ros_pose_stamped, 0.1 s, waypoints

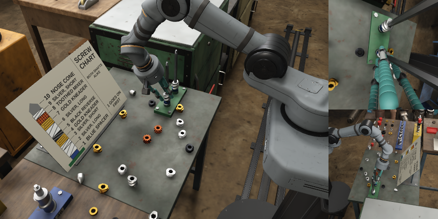R 535 -205 81, -28 -32 -91, -59 -69 42, 34. Base. Camera 265 612 841, 23 -67 -70, -95 -32 -1
pose: {position: {x: 0.5346, y: -0.2047, z: 0.0811}, orientation: {x: 0.916, y: -0.338, z: -0.078, w: 0.203}}
gripper: {position: 0.0343}
base: {forward: 0.0000, left: 0.0000, turn_left: 0.000}

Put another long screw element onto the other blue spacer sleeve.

pose: {position: {x: 0.5336, y: -0.2050, z: 0.0811}, orientation: {x: 0.915, y: -0.338, z: -0.080, w: 0.204}}
gripper: {position: 0.0467}
base: {forward: 0.0000, left: -0.0001, turn_left: 0.000}
